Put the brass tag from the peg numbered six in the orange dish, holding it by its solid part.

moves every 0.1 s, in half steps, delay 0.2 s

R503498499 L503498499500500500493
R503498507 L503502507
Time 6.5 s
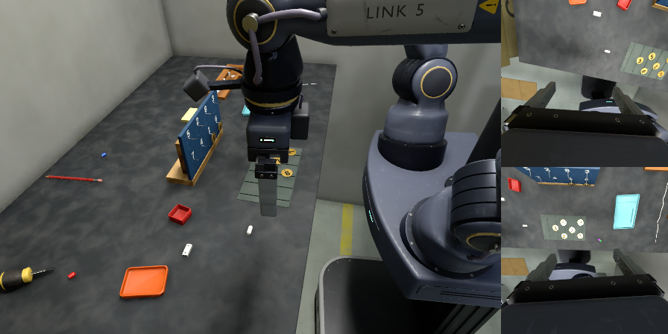C541 R509569432500600500514500599110e584516453 L500584332500600500514500599110e571515299

R505496518 L502506515501500503486
R508494540 L499512535502502508500
R510490563 L498518556501502513480
R512486586 L497526576504502517500
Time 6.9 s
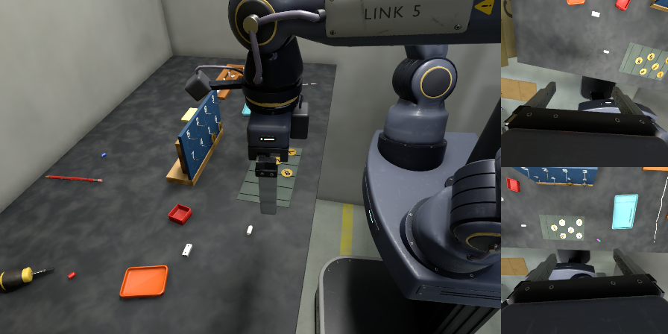C541 R510569435500600500514500599110e585516454 L500585334499600500514500599101e571515300

R516484602 L496534592504502519492
R516486602 L497538599505504522500
R514486594 L494538603505504522493
R512488571 L494538603505502522500
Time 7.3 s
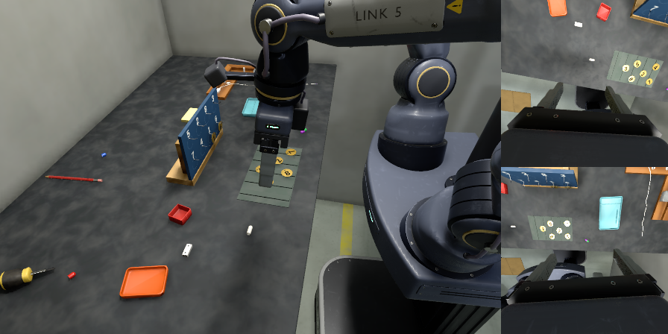C541 R512566453500600500514500599110e589516455 L499592350487599503515499599081e568515302

R509492546 L492538603505502522493
R505496522 L492540603504504524500
L491540601504504524493
L490540602507504523500
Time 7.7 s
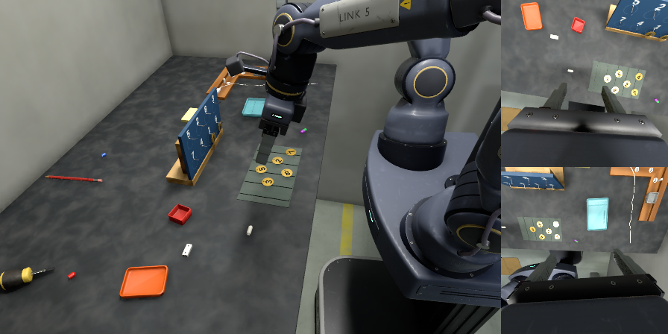C541 R514564467500600499514500599110e591516456 L498600372472596506517499598067e560515309

L487540603507504523493
L485540602505502522500
R503498499 L484540604504502524493
L481538597506504525500
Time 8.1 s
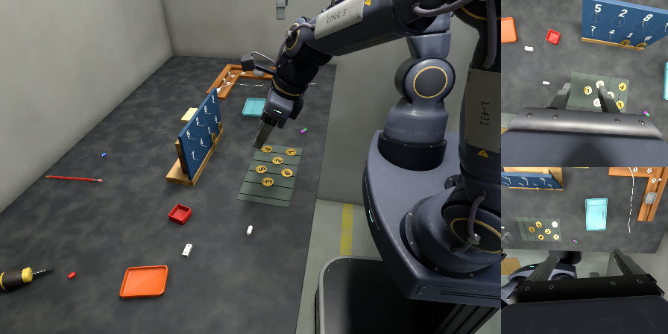C541 R514564467500600500514500599110e591516456 L496609394457590510520499598053e552516324

L480540596507504523500
L477542597505504522500
L473544596504502524500
L466544592506502525500
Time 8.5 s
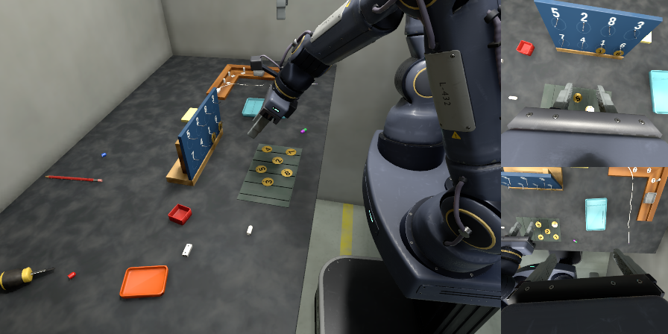C541 R514564467500600500514500599110e591516456 L492618415444582514523499597046e548521346

L461546589506504525497
L455544576505504522500
L454538558504502519500
L459528535503502514500
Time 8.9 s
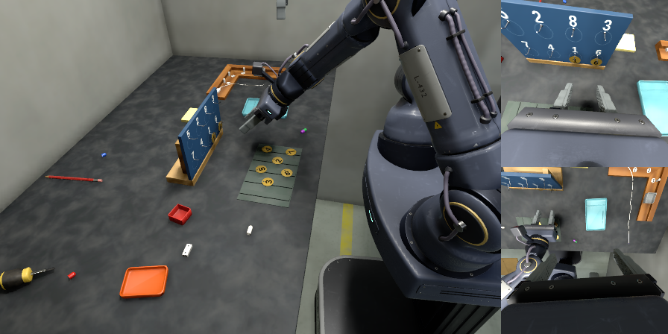C541 R514564467500600500514500599110e591516456 L485628434432571518525500597046e549531369

L467518519503502511500
L478508505
hold
hold
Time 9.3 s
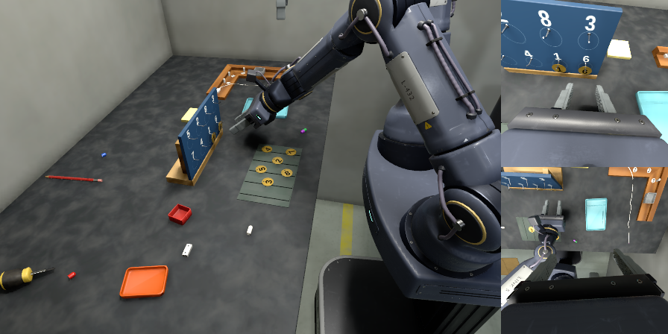C541 R514564467500600500514500599110e591516456 L477634441426565520526500597043e548540380

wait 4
R503496495 L500496496
hold
L502496497
hold
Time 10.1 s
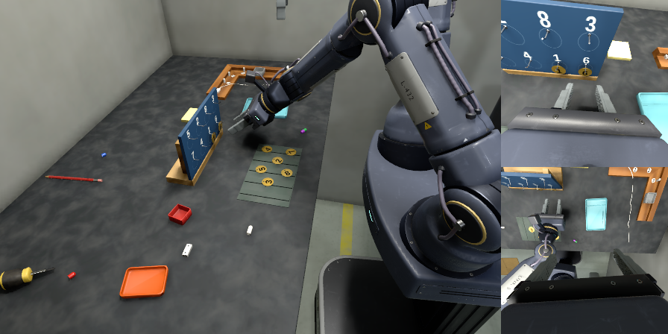C541 R514564467500600500514500599110e591516456 L477634441426564520526500597043e548541381

hold
L496500500
L490504501
L481508504
L472508506
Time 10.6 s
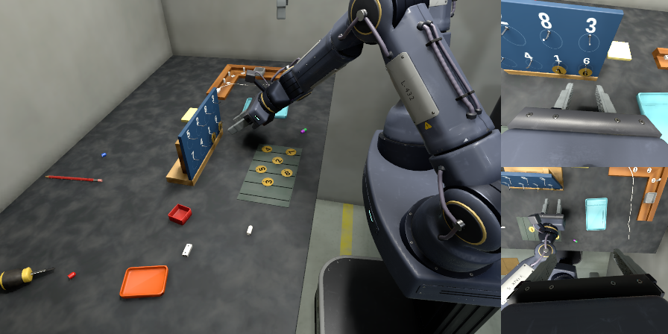C541 R514564467500600500514500599110e591516456 L477634441426564520526500597043e548541381

L468508506
L468506506
L475502506
L486498503
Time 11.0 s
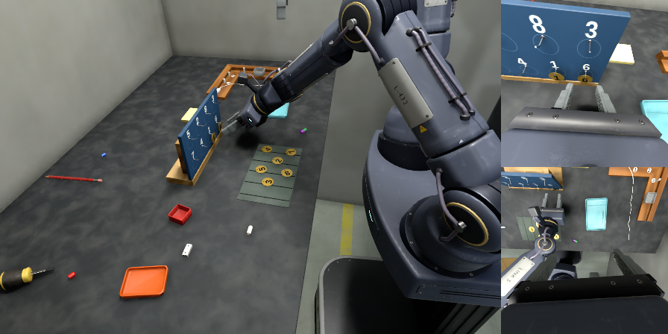C541 R514564467500600500514500599110e591516456 L471636443426564520526500597043e544545382

L494496501
hold
hold
L502498497500500500460
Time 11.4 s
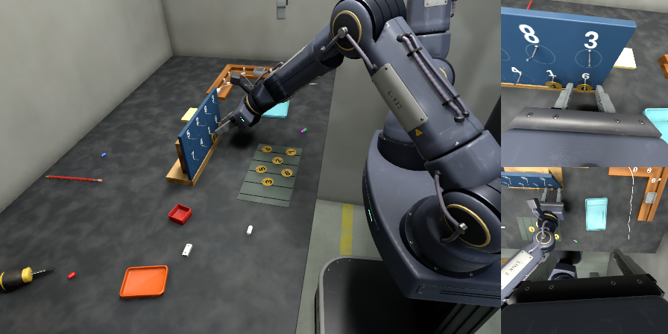C541 R514564467500600500514500599110e591516456 L467636444426564520526500597043e542547382

L502498497500500500460
L502498497502500501460
L501498498502500501467
L501498498500500500500
hold
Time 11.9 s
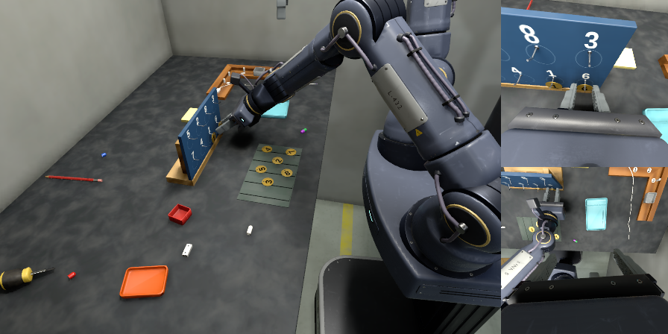C541 R514564467500600500514500599110e591516456 L467636444426564520526500597029e542547382

hold
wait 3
L505498496
L509498496
L512494496
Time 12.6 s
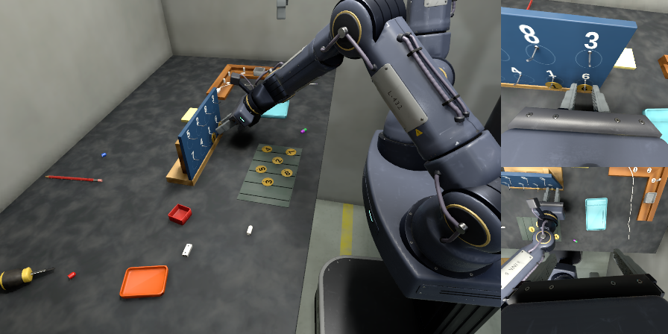C541 R514564467500600500514500599110e591516456 L467636444426564520526500597028e542547382

L512492496
L513488494
L516488493
L524482489498502499500
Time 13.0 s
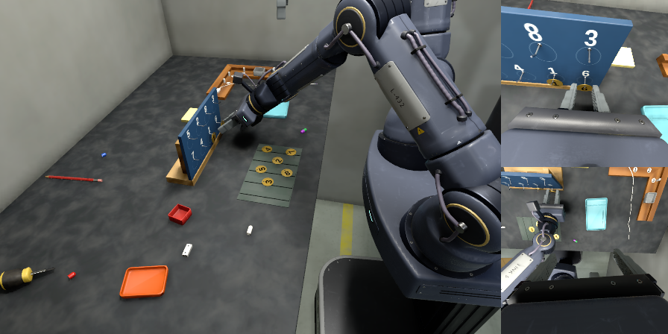C541 R514564467500600500514500599110e591516456 L469635443426564520526500597028e543545382

L532474480496504495500
L535466456490510489500
L529462431485514483500
L514464410481518481500
